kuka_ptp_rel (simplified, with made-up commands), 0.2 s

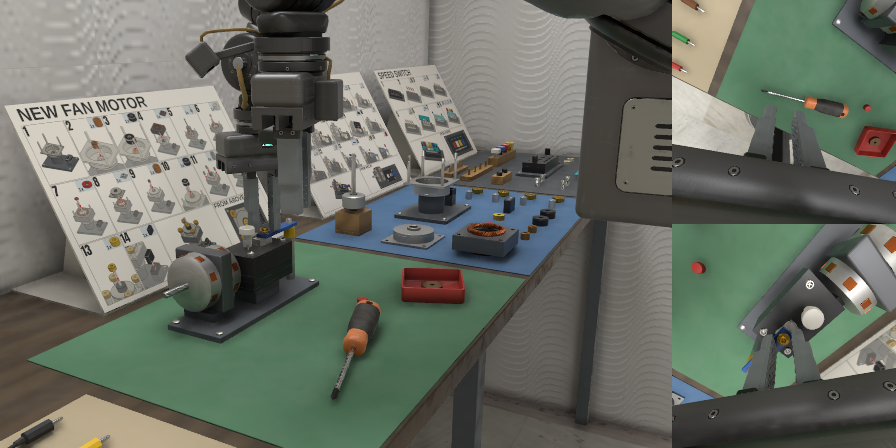R joints 112 -9 -130 81 -49 28 -142, 550 2 108, 0 0 -100, 59 81 0, 18. L joints 119 29 -106 135 -71 16 -149, 389 186 195, 0 0 -100, 27 -96 0, 18. Torso joints 750. Base. Camera 57 739 345, 45 -85 -26, -89 -46 -1

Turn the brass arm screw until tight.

R: PTP_REL {A1 -0.02, A2 0.03, A3 0.02, A4 -0.09, A5 -0.09, A6 0.02, A7 -0.12}
L: PTP_REL {A1 0.00, A2 0.05, A3 0.00, A4 0.10, A5 0.01, A6 -0.04, A7 0.05}
